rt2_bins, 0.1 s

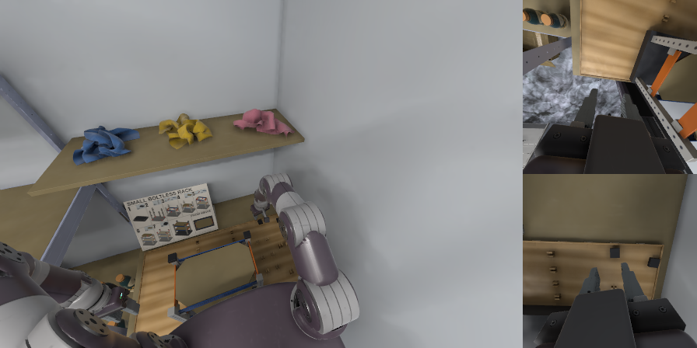R 558 -192 127, 18 2 -98, 22 -98 2, 41. L 255 360 269, -13 -12 -98, 2 -99 12, 44. Base. Camera 22 -24 992, 68 -23 -69, -32 -95 0

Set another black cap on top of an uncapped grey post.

0 131 126 116 130 128 124 144 128 128 128 128 128 128 136 128 128 128
